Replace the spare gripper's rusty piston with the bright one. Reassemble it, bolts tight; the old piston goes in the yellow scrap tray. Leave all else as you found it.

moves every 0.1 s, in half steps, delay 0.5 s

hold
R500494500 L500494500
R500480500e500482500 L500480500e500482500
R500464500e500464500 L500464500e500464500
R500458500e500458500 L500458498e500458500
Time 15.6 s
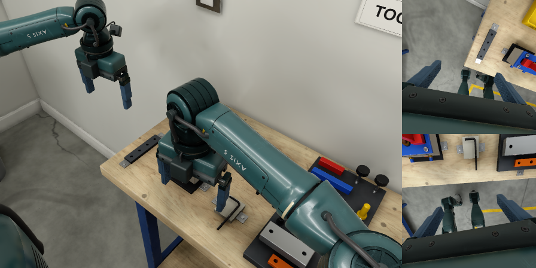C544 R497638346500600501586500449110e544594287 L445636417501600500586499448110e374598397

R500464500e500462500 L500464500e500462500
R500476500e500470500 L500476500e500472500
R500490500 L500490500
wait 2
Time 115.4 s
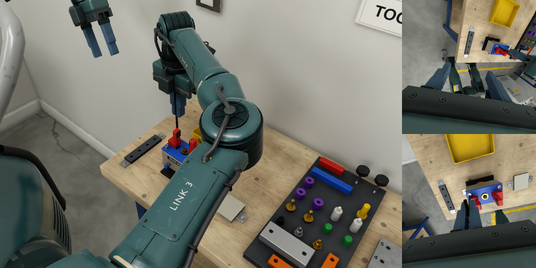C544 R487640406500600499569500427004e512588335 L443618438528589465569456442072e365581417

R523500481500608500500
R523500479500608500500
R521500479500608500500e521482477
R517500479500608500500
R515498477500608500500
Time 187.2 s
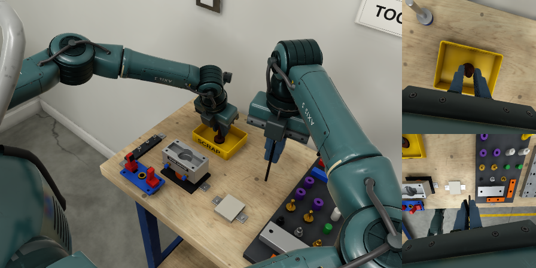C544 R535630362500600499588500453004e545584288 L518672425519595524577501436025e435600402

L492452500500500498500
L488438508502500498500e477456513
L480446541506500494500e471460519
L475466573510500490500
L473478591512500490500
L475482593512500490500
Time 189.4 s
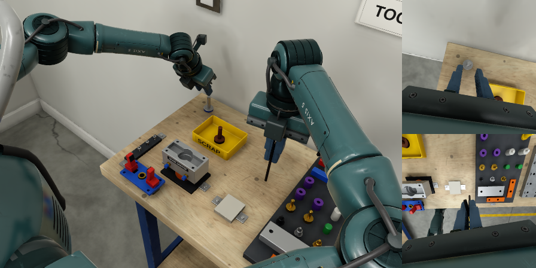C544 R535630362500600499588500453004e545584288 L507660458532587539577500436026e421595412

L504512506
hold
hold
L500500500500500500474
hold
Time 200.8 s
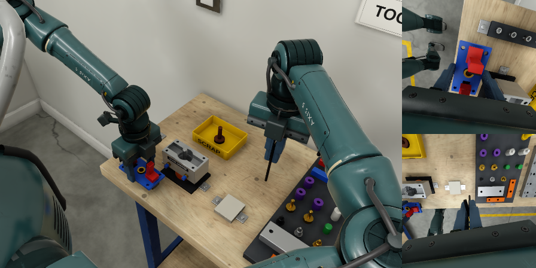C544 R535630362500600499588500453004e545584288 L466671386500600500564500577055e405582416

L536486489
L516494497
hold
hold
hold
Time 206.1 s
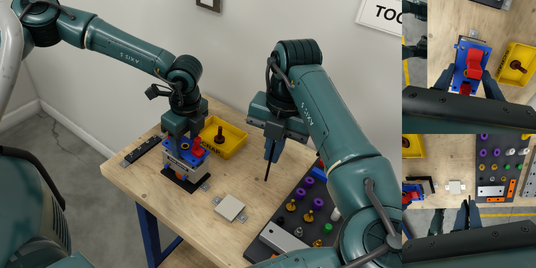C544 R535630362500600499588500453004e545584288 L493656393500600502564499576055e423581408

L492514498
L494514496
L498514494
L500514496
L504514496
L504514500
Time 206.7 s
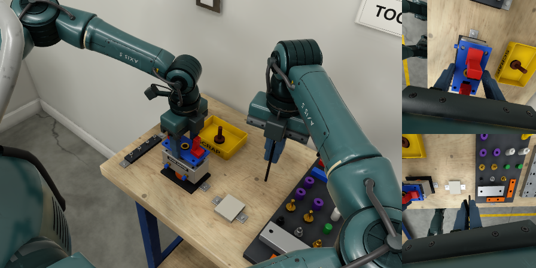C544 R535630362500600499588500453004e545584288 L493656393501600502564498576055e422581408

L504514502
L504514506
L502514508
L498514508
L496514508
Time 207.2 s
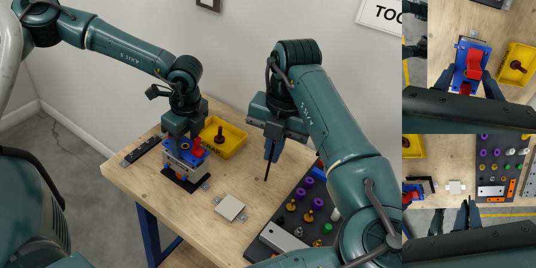C544 R535630362500600499588499453004e545584288 L493656393500600502564499577055e423581408

L494514506
L492514504
L492514502
L494514498
L496516498
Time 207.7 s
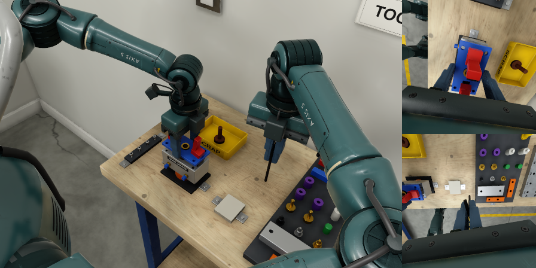C544 R535630362500600499588500453004e545584288 L493656393500600501565499576055e423581408

L498516500
L498518500
L498518502
hold
hold
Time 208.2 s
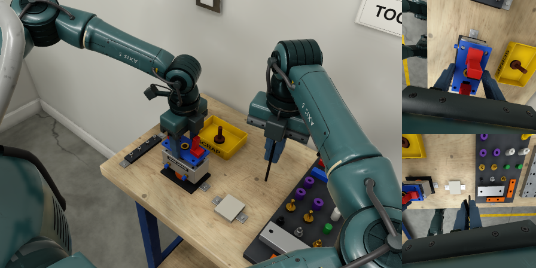C544 R535630362500600499588500453004e545584288 L493656393501600502564498576055e422581408

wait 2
L500518498
L502518494
L504518496
L504518500
L504518504
L504518506
L502518508
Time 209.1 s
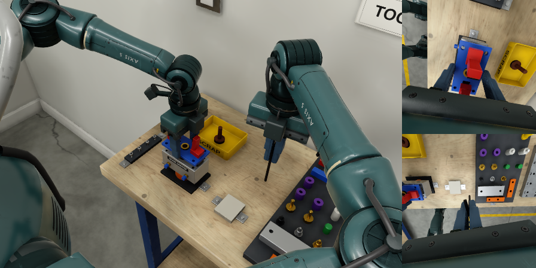C544 R535630362500600499588500453004e545584288 L493656393500600502564499577055e422581408

L498518510e496502504
L496518508e496502504
L492518508e496504504
L492518504e494504504
L492518500e500506502
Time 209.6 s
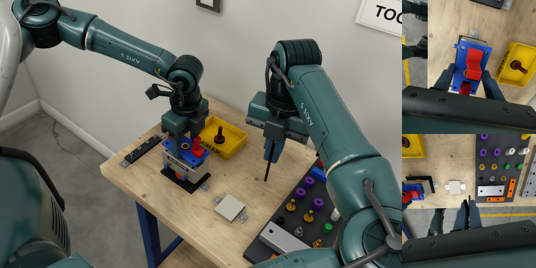C544 R535630362500600499588499453004e545584288 L493656393499600502564499577055e423582408

L494518498e504508500
L496518494e506506498
L498518494e508506496
L500518494
L500518498
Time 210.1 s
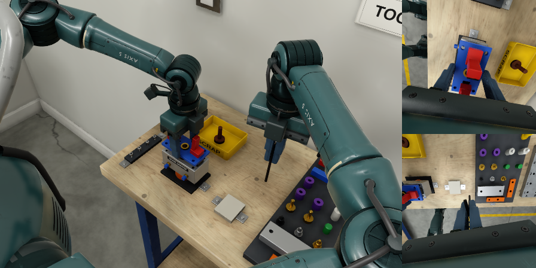C544 R535630362500600499588500453004e545584288 L493656393501600501565498576055e422581408

L500520502
L500522502
L498522502
hold
hold
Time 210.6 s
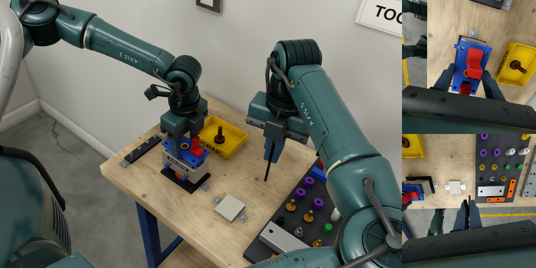C544 R535630362500600499588499453004e545584288 L493656393500600502564498577055e423580407

hold
L500520502
L502520502
L506520504
L504520506
L502520508498500500500
L498520510
L494522508
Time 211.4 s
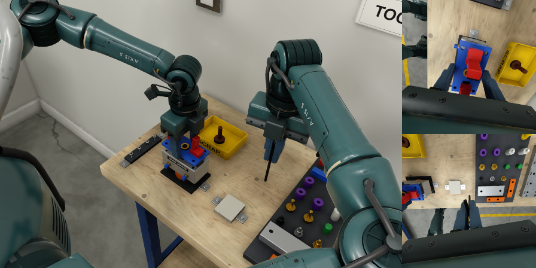C544 R535630362500600499588500453004e545584288 L493656393500600502564498577055e423581408

L492522506
L492520504
L492520500
L494520498
L496520496
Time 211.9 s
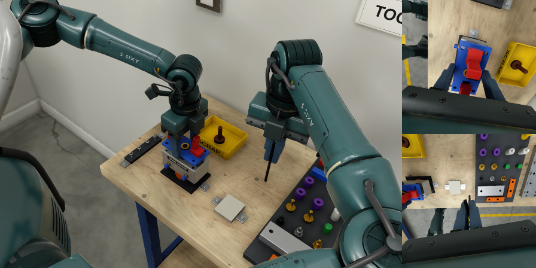C544 R535630362500600499588500453004e545584288 L493656393500600501565499576055e423581408

L498520494
L502520494
L504520496
L506520500
L504522502
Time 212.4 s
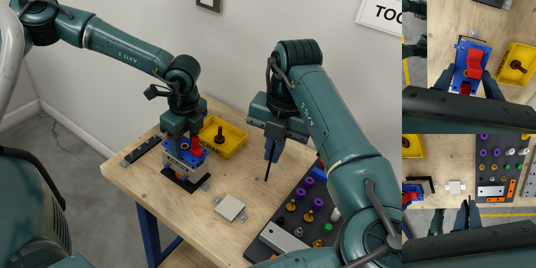C544 R535630362500600499588500453004e545584288 L493656393501600501564498577055e422581408

L502522504
L498524504
hold
L498526502
hold
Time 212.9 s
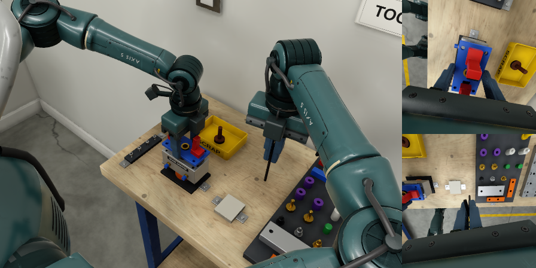C544 R535629362500600499588499453004e545584288 L493656393499600502564499577055e423581407

hold
L498524502
L498524502498500502500
L498524506
L498524510
L494524508
L492524506
L492524504
L492524500
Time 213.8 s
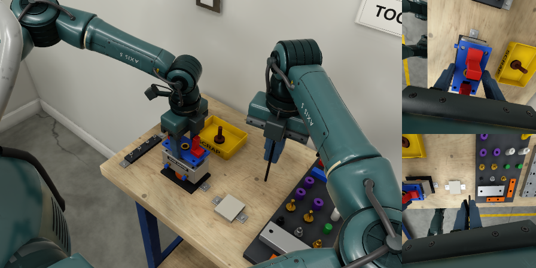C544 R535630362500600499588500453004e545584288 L493656393500600501564499577055e423581408

L494524498
L496524496
L498524494
L502524496
L504524498
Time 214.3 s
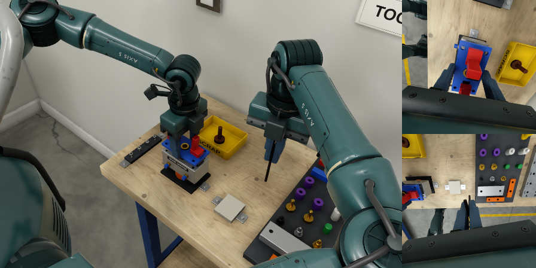C544 R535630362500600499588500453004e545584288 L493656393501600501565499576055e422581408

L506524500
L504524504
L504524508
L500524510
L498524510
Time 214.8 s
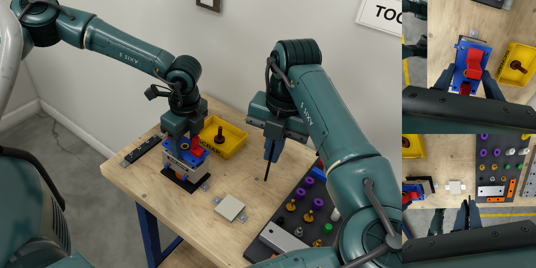C544 R535630362500600499588499453004e545584288 L493656393500600502564499577055e423581408

L496524508
L496526504
hold
L498528502
hold
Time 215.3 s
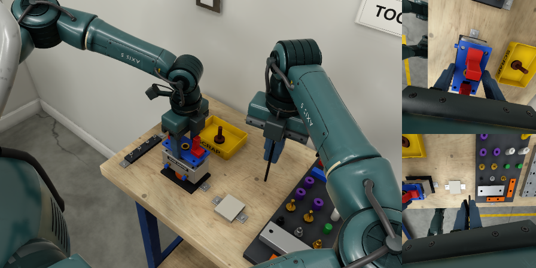C544 R535629362500600499588500453004e545584288 L493656393500600501564500577055e423582408

hold
hold
L498528502498500502500
L496526502496500504500
L494526504
L490526504
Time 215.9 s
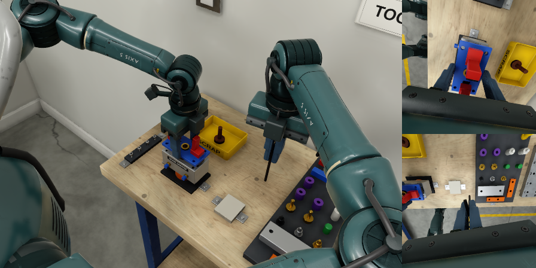C544 R535630362500600499588500453004e545584288 L493656393500600501564499577055e423581408

L490526500
L492526498
L496526496
L500526494
L502526496
L504526498
L504526502
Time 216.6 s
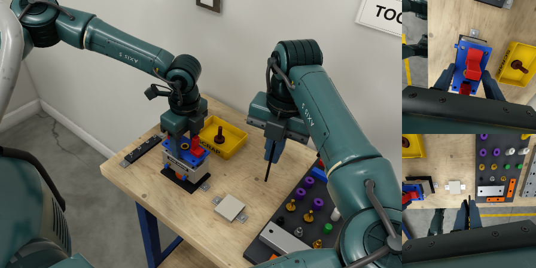C544 R535630362500600499588500453004e545584288 L493656393501600500564499576055e422582408

L504526504
L502526508
L500526510
L496526510
L494526510
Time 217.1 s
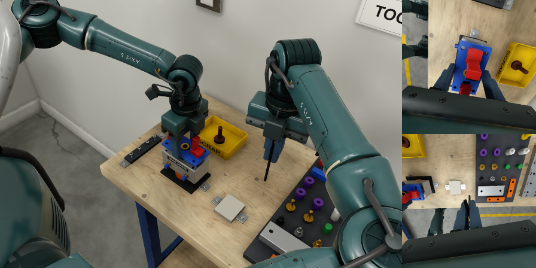C544 R535629362500600499588499453004e545584288 L493656393499600500564500577055e423582408

L492526508
L490526504
L494528502
L496528502
L498530502
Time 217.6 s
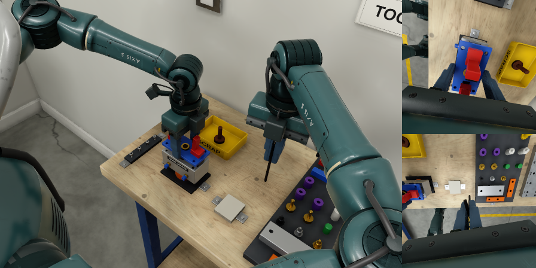C544 R535629362500600499588500453004e545584288 L493656393500600499565501576055e423582408

hold
hold
L498514502498500500500
L498500502498500498500
L498496502
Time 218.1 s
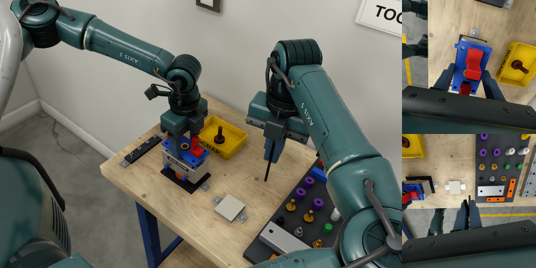C544 R535629362500600499588500453004e545584288 L493656393501600500564500576055e422582408

hold
hold
L500496500
hold
L500492500
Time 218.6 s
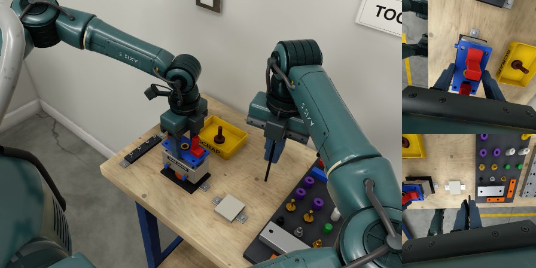C544 R535630362500600499588500453004e545584288 L493656393501600500564500576055e421582409

L500490498
L498494496502502498500
Le500492498
L498500498500500500500
L498500498
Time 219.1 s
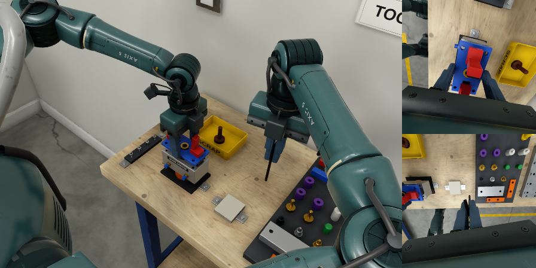C544 R535630362500600499588500453004e545584288 L493656394501600499564500577055e421582409

L500500500
L502500502
L504498504
L504496506
L502498504
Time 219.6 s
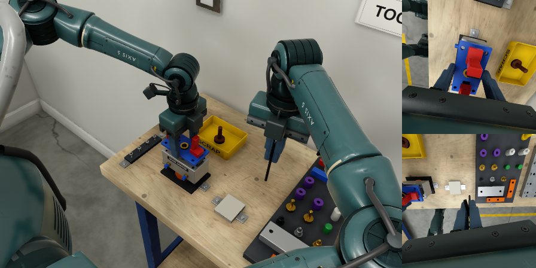C544 R535630362500600499588500453004e545584288 L493656393502600500565499576055e421581409

L500498500
L498498496
L496498496
hold
L500500500
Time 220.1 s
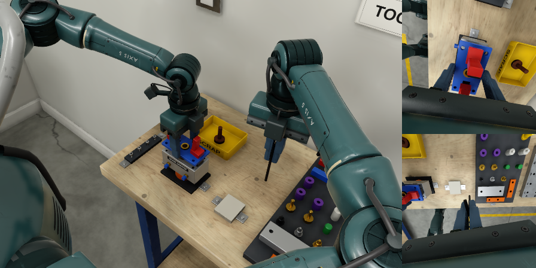C544 R535630362500600499588500453004e545584288 L493656393501600499565500576055e421581408

hold
L500502500
hold
hold
L498502502
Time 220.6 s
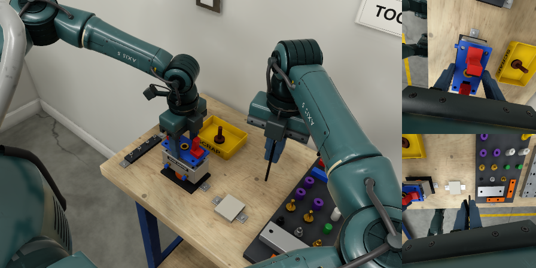C544 R535630362500600499588500453004e545584288 L493656393502600500565499576055e421581409

L498502504
L496502504
L496504506
L494504502500500502500
L494504500
L496504496
L498504494
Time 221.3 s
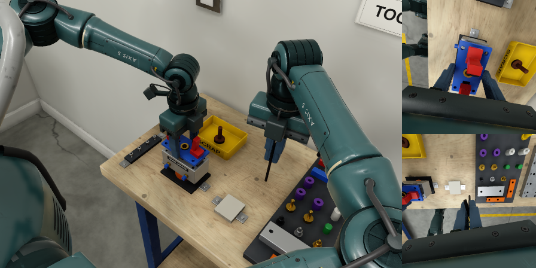C544 R535630362500600499588500453004e545584288 L493656393502600499565499576055e421581409

L502504494
L504504496
L506504498
L506504500
L504504504
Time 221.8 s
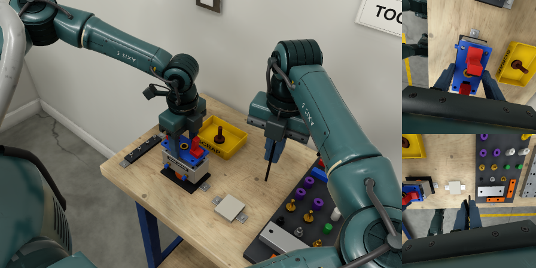C544 R535630362500600499588500453004e545584288 L493656393502600500565499576055e421581409

L504504506
L502504506
L498504508
L496504506
L496504504
